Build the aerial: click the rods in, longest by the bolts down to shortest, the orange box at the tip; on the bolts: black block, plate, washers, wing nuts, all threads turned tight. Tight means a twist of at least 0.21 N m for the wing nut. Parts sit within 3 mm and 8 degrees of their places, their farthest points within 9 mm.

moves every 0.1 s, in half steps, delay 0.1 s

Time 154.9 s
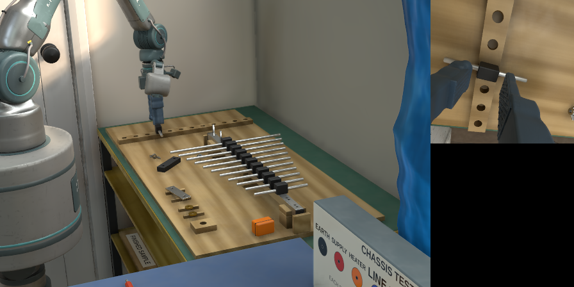C519 R446654762502600491527491404037e408515723

hold
hold
hold
R501496496
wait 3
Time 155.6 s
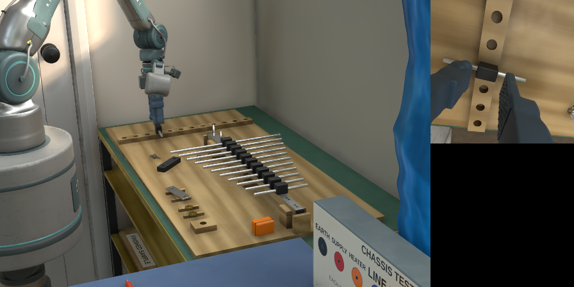C519 R447654762502600492527491404037e408515723

R497512501
R498524503
R498532503
R499528502
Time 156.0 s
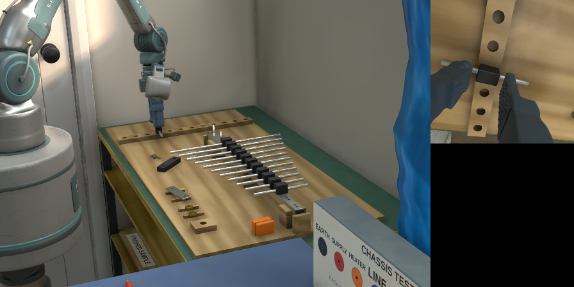C519 R447657763502600492527491404037e409517724

R497516501
R498504499
R498504499500500500490
R499504497500500500490
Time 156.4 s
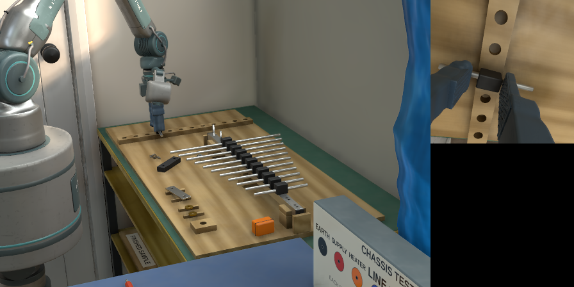C519 R447660763503600492527491404037e410519726

R499504497500500500490
R498504496500500500490
R498502496500500500490
R498502496500500500490
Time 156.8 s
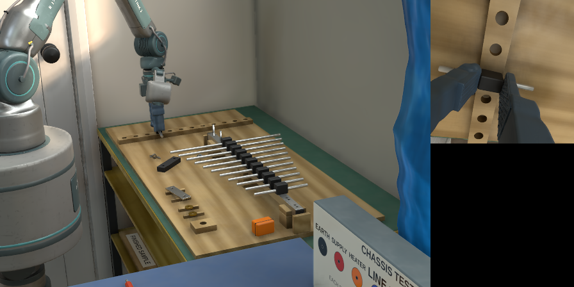C519 R447660763503600492527492404026e410519726

hold
hold
R498480496
R500456493500502500500
R508424481500506500500
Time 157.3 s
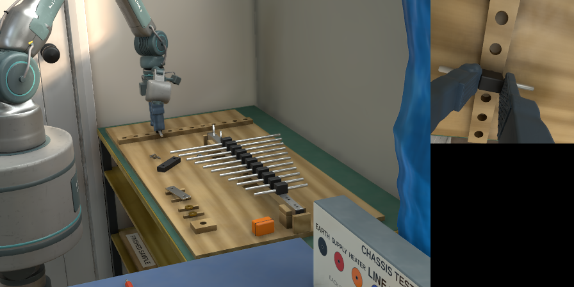C519 R447658763503600492527492404026e410518726

R518412462500510500500
R534432434500518500500
R547464411500526500500
R554488397497530501500
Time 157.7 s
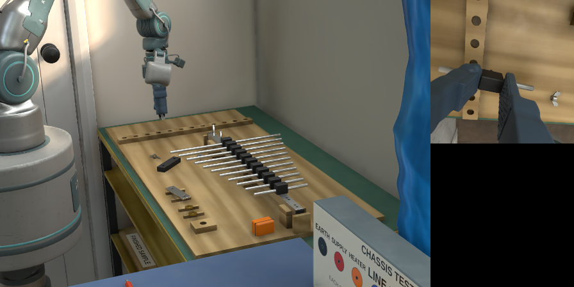C519 R451644754502600492518492402026e406510715

R556492393498530499500
R555494392498528499500
R555492392498530499500
R555492395498530499500
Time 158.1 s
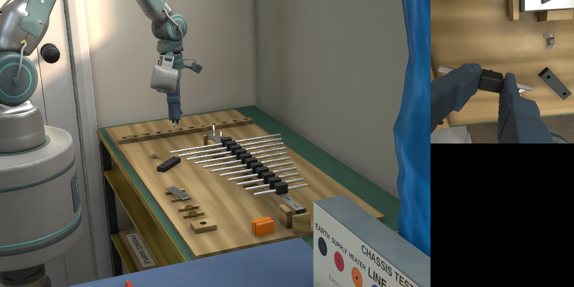C519 R461643736500600492500492400026e411507705

R555494395498530499500
R555494392498530499500
R555494392498530499500
R556494393498530499500
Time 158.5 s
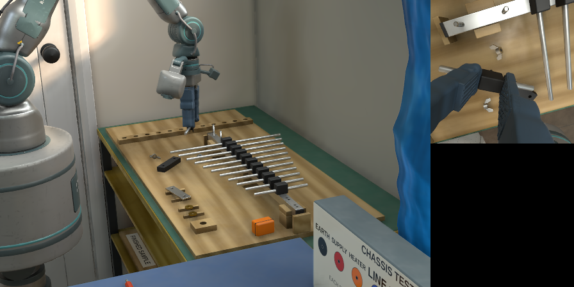C519 R473642712498600492476492403026e417507694

R555496395498528499500
R557494396498528499500
R555494395498530499500
R555494395498530499500
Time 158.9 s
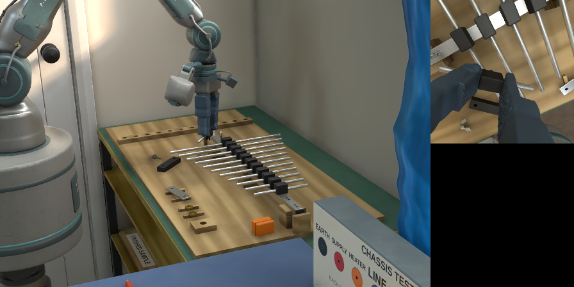C519 R483642694497600493460492409026e422508684

R555496395498530499500
R557494396497530501500
R557494396497530501500
R557494396498530499500
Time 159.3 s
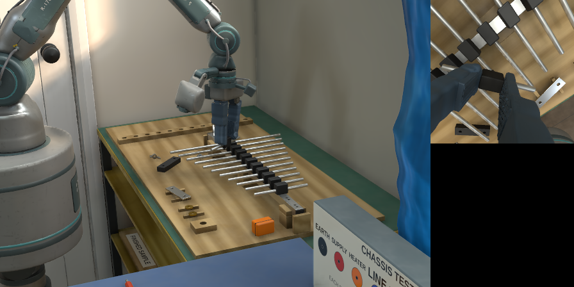C519 R496641671494600494439492421026e429511674

R554494397498530499500
R554494397498530499500
R554494397498530499500
R554494397498530499500
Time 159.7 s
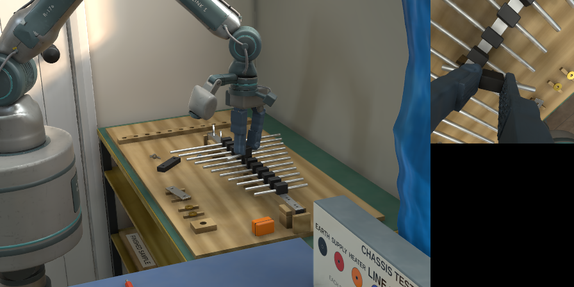C519 R507640650493600495424491435026e436517664

R554494397498530499500
R556494398498528499500
R555496399498528499500
R550500406498528499500
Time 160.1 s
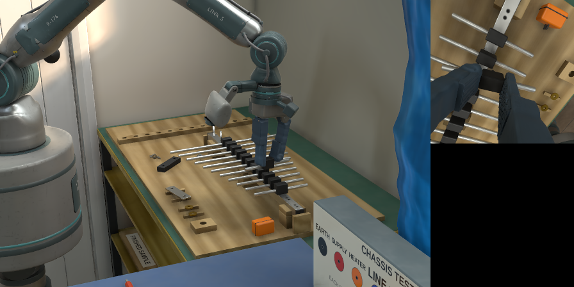C519 R518639629492600496413491452026e443527653

R544508416499526497500
R528522447499516497500
R511532476
R501524498
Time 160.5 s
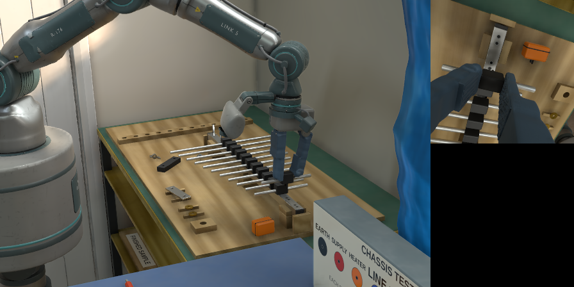C519 R526642614492600498407491465026e449539644

R499508502498500499500
hold
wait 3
R497496505
hold
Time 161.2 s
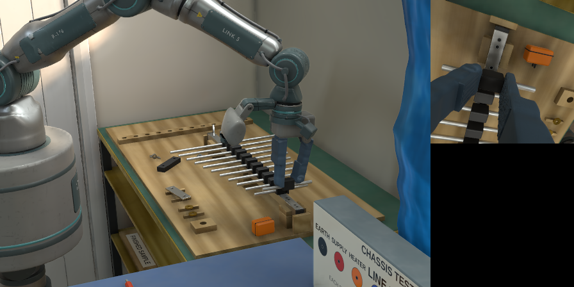C519 R526645614492600497407491466026e450540643

R497496505
hold
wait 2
R497510501501500498500
R497520501501500496500
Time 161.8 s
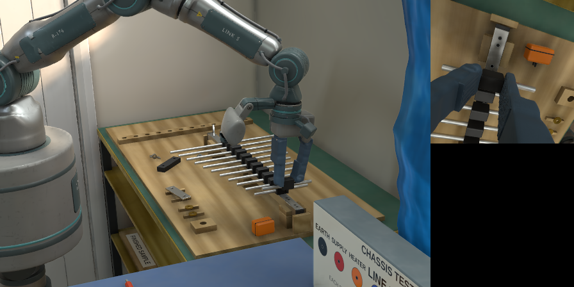C519 R526645614492600497407491466026e450540644

R497524501
R499518502
R497522501
R496526502
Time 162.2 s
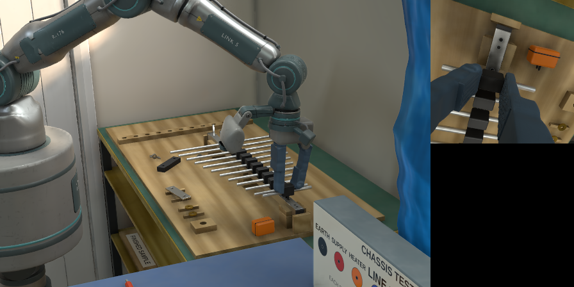C519 R526649614494600497406493466026e450541643

R496528502
R496532502
R496534502
hold
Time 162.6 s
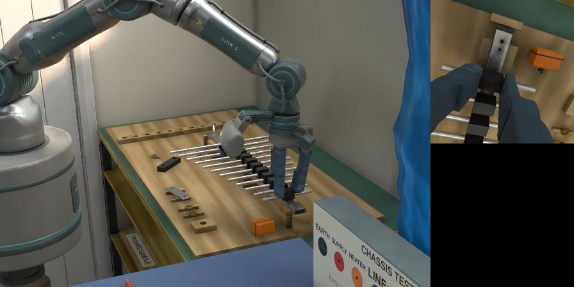C519 R526651614495600498406494466026e451543643

R496524502
R496512502
R496500502
R496492502
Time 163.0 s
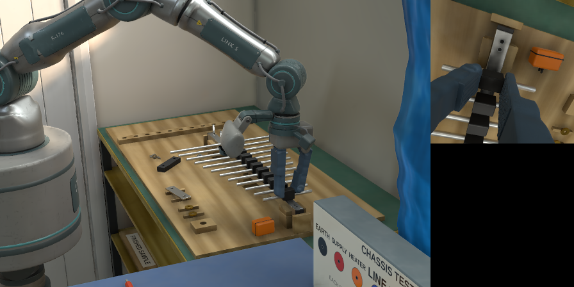C519 R526651614495600498406494466026e451543643

R496490502
hold
hold
R496496502
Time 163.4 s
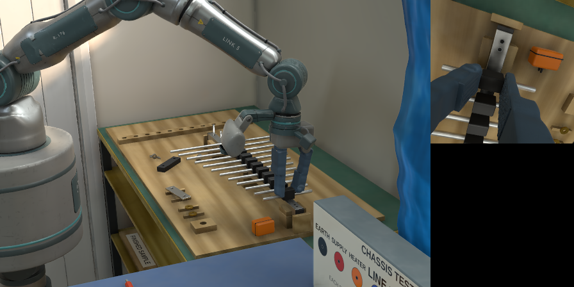C519 R527651614494600497406493466026e451542643

R496500502500500500511
hold
R498498503
hold
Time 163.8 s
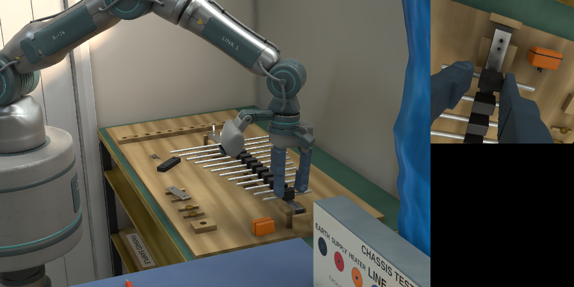C519 R526651614494600497406493466037e451542643

R499496502
R497478501
R497460501501506498517
R495456497499530497500
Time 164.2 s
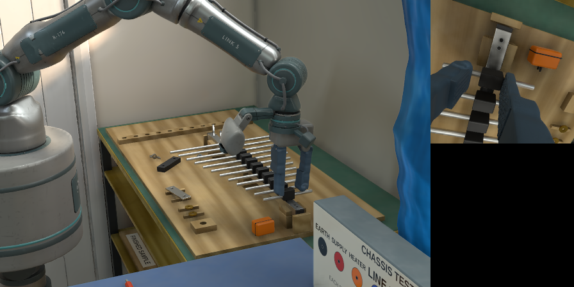C519 R526649614494600497406493466037e451542643

R493470493497558498500
R492488490497576498500
R493498488495582497500
R493502488496582495500
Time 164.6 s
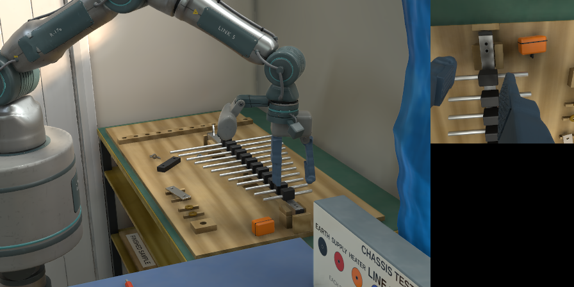C519 R526644613494600498400494498054e448538643

R494500491496582495500
R494500491498584496500
R492500490498584496500
R492502490498584496500
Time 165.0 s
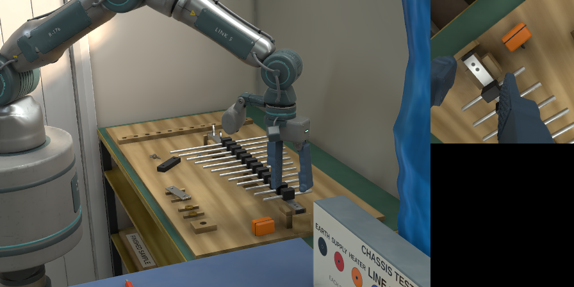C519 R525645610496600498420498560054e448538642

R492500490498582496500
R492502490499582497500
R492502490499582497500
R492502490498584496500
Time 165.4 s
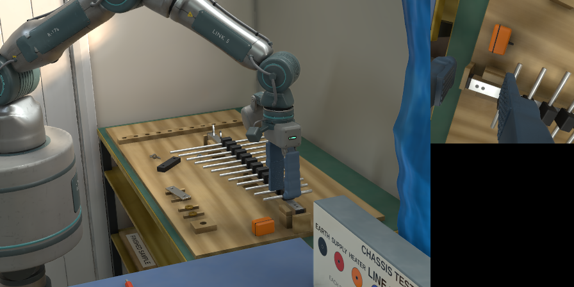C519 R524646608497600499465500594054e447538640

R494500491498584496500
R494500491499582497500
R492500490499582497500
R492500490499582497500
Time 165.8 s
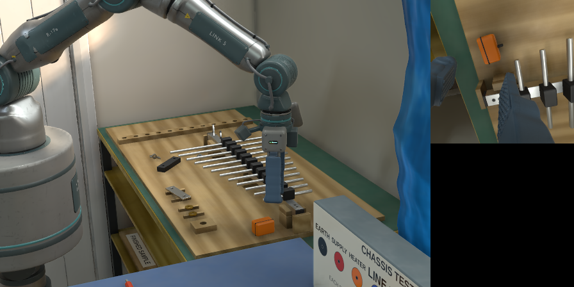C519 R523646606498600500516501599054e446537639

R492500490499584497500
R492502490499584497500
R492504490499580497500
R493516493499570497500
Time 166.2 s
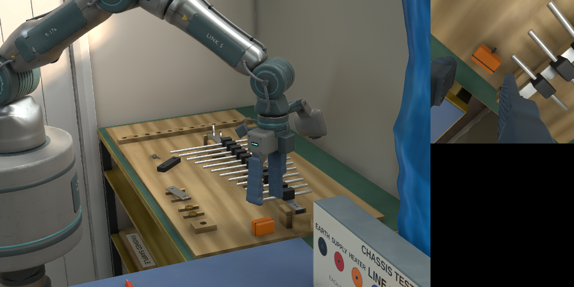C519 R521648603500600500573500569054e446537637

R494530494498556499500
R497540498500534500500
R497538501
R499524502
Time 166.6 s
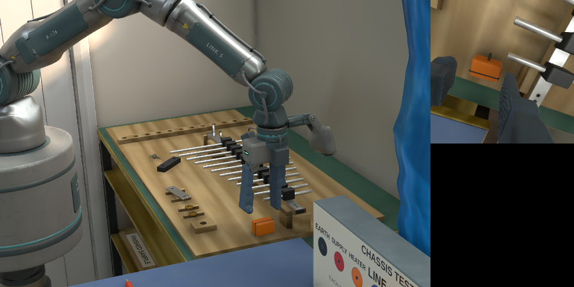C519 R521654602500600500591500541054e447540636

hold
hold
hold
R496508502
R496522502
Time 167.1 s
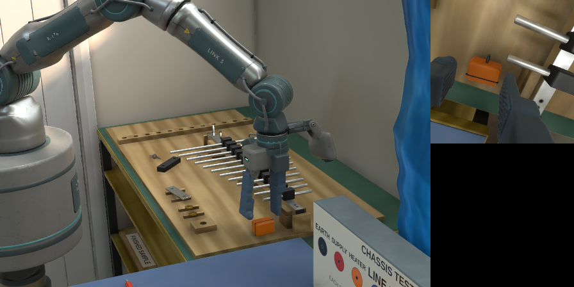C519 R521656602500600500591500541054e447541635

R497532501
R497532501
R494528498
R491524499
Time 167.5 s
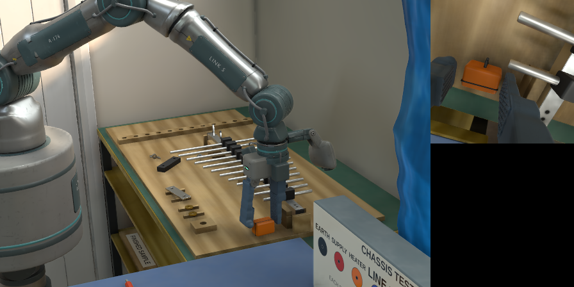C519 R521662602500600500591500541054e449544635

R494512498
hold
hold
R496496502498500499476
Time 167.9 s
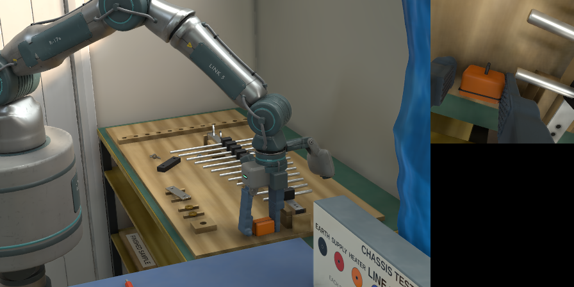C519 R520666602500600500591500541054e450546634

hold
R499496502
hold
hold
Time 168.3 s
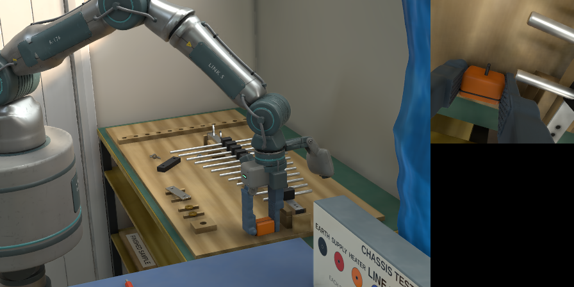C519 R520666602500600499591500541042e449546634

hold
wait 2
R497476501500498500500
R494456501500490500500
R486454500500464500500
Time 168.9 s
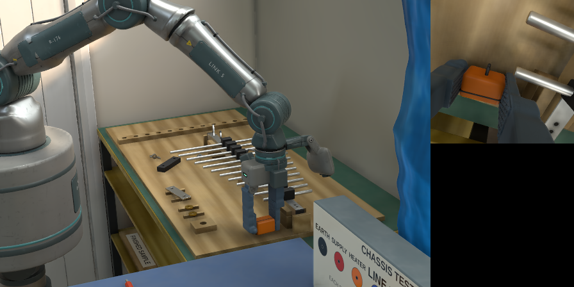C519 R520665602500600500591500542041e449545634

R477474499501434503500
R473490497501416503500
R472496498500412500500
R472496498500414500500
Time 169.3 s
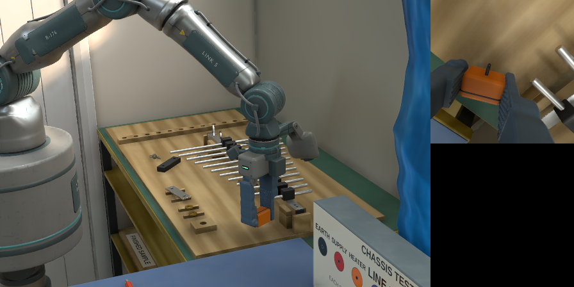C519 R516659601500600500563500578041e446540635

R471496500500414500500
R472498498501412503500
R472496498502412501500
R472496498500412500500
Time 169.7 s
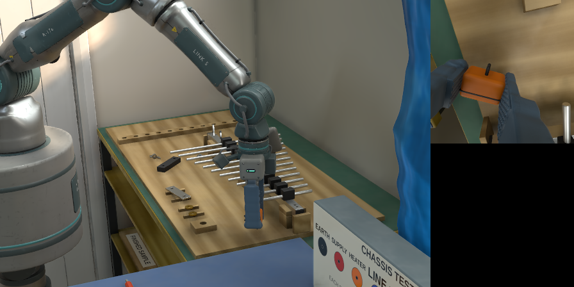C519 R511659601500600500507500600041e444536634

R472496498500412500500
R471498497499412502500
R472496498499412502500
R472496498500412500500
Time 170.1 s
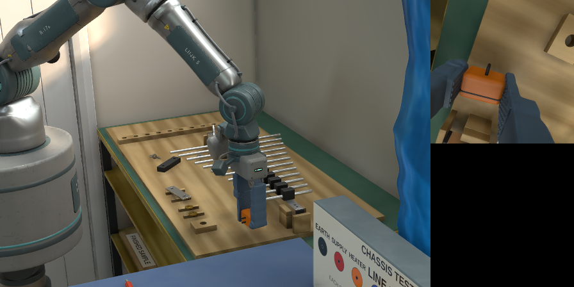C519 R506659600500600500448500586041e441534634

R471496500500412500500
R471498497500412500500
R472498498499412502500
R472498498499412502500
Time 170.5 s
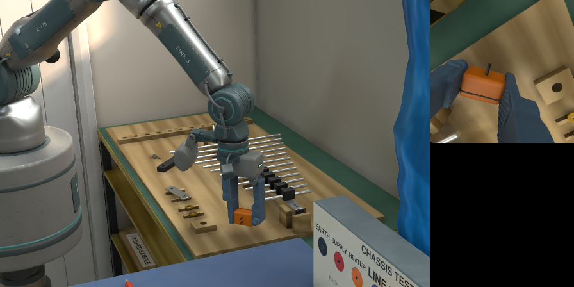C519 R500659600501600500408500540041e439531633

R472496498500412500500
R472496498500414500500
R473498497500420500500
R481512500499442502500
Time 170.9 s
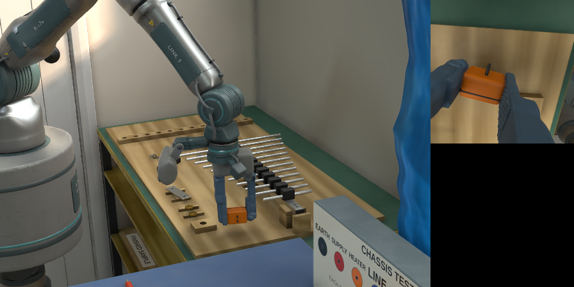C519 R496659599500600500401500488041e436528633

R487524501500466500500
R493522503500486500500
hold
hold
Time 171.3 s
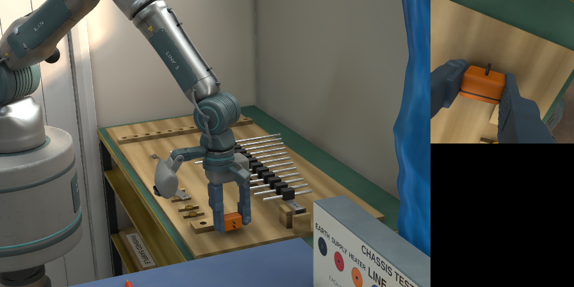C519 R493663599500600500409500460041e437530632

R499496502
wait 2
R500504500502498501500
R500510500502496504500
R500514500504496505500
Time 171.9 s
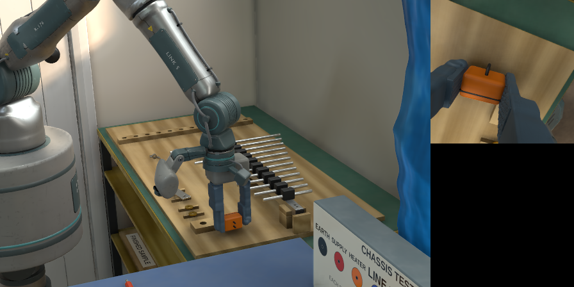C519 R494663599500600500409500459041e437530631

R499510502
R499504502
hold
hold
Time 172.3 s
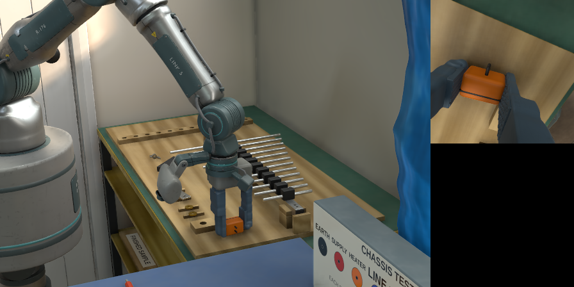C519 R494666599498600502409499458041e439532630

R496502502500500500512
hold
hold
R497500501
hold
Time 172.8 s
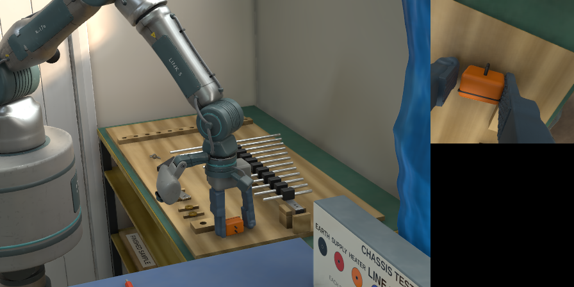C519 R494666599498600502409499458054e439532630

hold
R497490501
R494474498
R493452500494500498500
